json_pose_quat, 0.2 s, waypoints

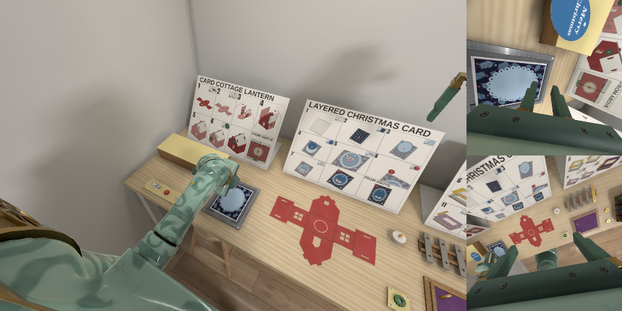R 604 -216 418, 0 0 -100, -17 -99 0, 110. L 495 254 68, 53 1 -85, 85 0 53, 28. Base. Head 29 46. Camera 107 38 659, 61 33 -72, 48 -88 0
{"right": {"position": [0.604, -0.216, 0.418], "rotation": [0.000, -0.997, 0.083, 0.001], "gripper": 0.110}, "left": {"position": [0.495, 0.254, 0.068], "rotation": [0.193, 0.681, 0.679, 0.198], "gripper": 0.028}, "base": [0.000, 0.000, 0.000], "head": [0.500, 0.799]}

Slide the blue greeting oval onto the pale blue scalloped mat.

{"right": {"position": [0.604, -0.215, 0.418], "rotation": [0.000, -0.997, 0.083, 0.000]}, "left": {"position": [0.480, 0.291, 0.094], "rotation": [0.229, 0.669, 0.667, 0.235]}, "base": [0.000, 0.000, 0.001]}
